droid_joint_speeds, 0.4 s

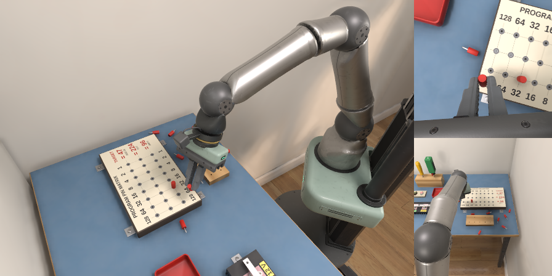R joints -32 22 16 89 4 50 -28, 450 440 923, 13 35 -93, 95 -33 1, 10. Torso joints 332. Base. Camera 299 847 1499, 20 -69 -70, -95 -31 3

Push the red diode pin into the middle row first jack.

[-0.26, 0.01, -0.27, 0.51, 0.03, -1.50, 0.66, 1.00, 0.000, 0.000, 0.000, 0.000]
